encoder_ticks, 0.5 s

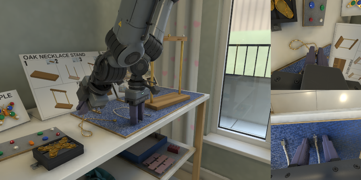R joints -24 -5 -50 54 28 -38 52, 14 6 823, 0 0 -100, 40 92 0, 33. L joints -30 22 -39 79 12 2 89, 177 132 897, 60 -35 -71, 53 -49 69, 9. Torso joints 782. Base. Camera -101 678 1108, 17 -96 -24, -98 -18 0
1771,1992,1481,2664,2364,1617,2638,33,1701,2303,1602,2943,2189,2075,3061,9,782,0,0,2048

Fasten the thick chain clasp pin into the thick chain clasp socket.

1757,2007,1473,2712,2380,1591,2620,34,1688,2308,1614,2961,2182,2049,3080,0,782,0,0,2048
